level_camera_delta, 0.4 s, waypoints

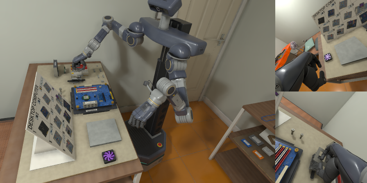R -351 674 1119, 1 100 0, -99 1 -14, 2, tips 18 33 107, 19 56 107, 6 45 65, -10 42 57, -22 42 52. L 84 615 577, 0 100 0, 81 0 58, 4, tips 18 -33 107, 18 -61 108, 6 -43 74, -10 -40 66, -21 -39 59. Base. Camera 797, 8 58 81, 99 -14 0

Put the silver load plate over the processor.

R530510450498443499498t501505498i501496499m500500500r500500500l500500500 L499499500500500500499t500500500i500501500m500500500r500500500l501500499 B500500500
